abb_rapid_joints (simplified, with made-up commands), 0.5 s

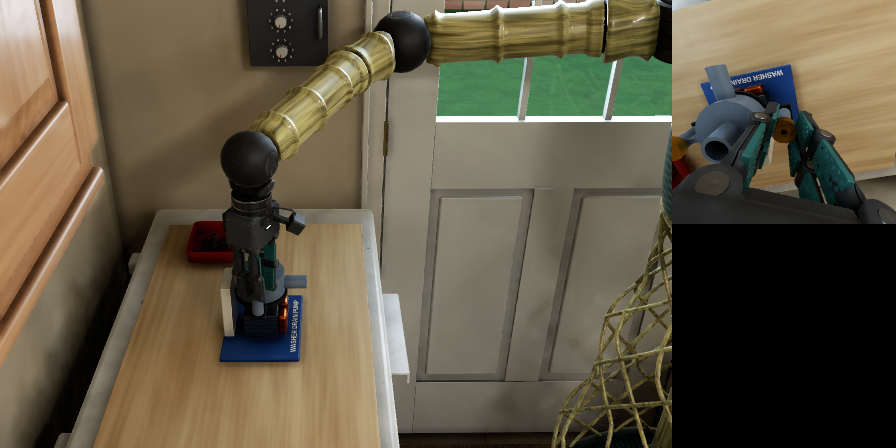R joints 81 33 91 74 -95 -83 89, 905 -142 1012, 0 -1 -100, 74 67 0, 23. Torso joints 804. Base. Camera 1138 869 1738, -30 -81 -51, -94 35 0
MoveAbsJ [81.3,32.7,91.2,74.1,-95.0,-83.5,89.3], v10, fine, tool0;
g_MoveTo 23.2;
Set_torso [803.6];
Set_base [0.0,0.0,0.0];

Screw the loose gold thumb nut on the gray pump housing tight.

MoveAbsJ [80.4,32.8,92.8,74.4,-96.0,-83.9,125.6], v20, fine, tool0;
g_MoveTo 18.1;
